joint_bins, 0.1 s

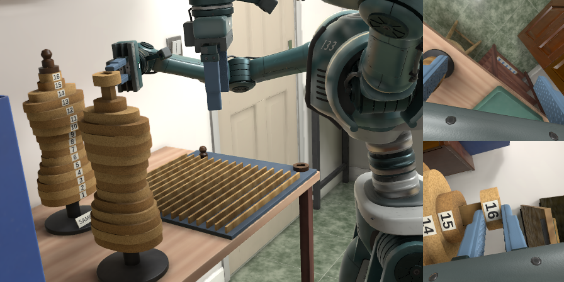R joints 73 21 -56 72 135 -48 28, 574 60 457, 7 100 -1, 0 1 100, 21. L joints -2 120 32 114 -50 100 -143, 316 327 468, 0 0 -100, 0 100 0, 110. Torso joints 490. Base. Camera 214 1140 654, 14 -94 -31, -99 -12 -8

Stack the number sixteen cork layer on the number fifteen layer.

127 128 128 128 128 128 127 0 128 128 128 128 128 128 128 255 128 128 128 128
